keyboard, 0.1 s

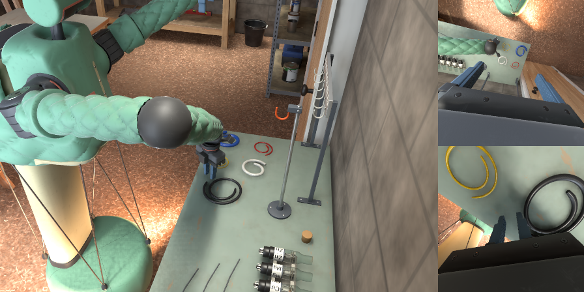R -4 950 1065, -1 100 0, 69 0 -72, 24. L -27 358 1207, 0 100 0, 21 0 98, 110. Camera 973, 2 61 79, 100 -3 0

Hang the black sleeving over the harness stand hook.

R> f2
